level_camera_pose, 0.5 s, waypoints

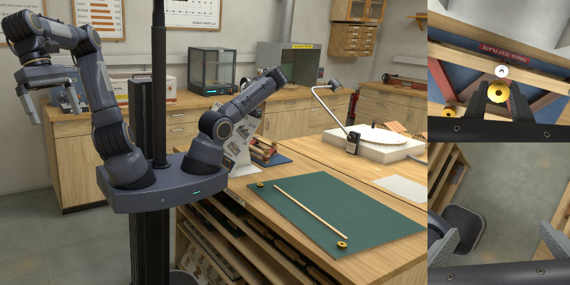R -382 234 827, 36 91 -20, -48 0 -88, 110. L 215 532 1750, 0 100 -1, -68 1 73, 28. Base. Camera 675, 1 33 94, 100 -4 0
R405558457536591480452500412110 L554633688500600499432501573028 B500500500

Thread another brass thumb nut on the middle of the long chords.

R405559457536591480451500413110 L553636689500600500433500574017
